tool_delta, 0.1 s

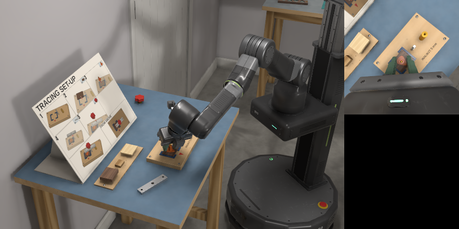R -3 989 1298, -19 88 43, 92 0 40, 28. Base. Camera 1030, 0 55 84, 100 0 0

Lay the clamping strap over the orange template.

R500500498 B500500500
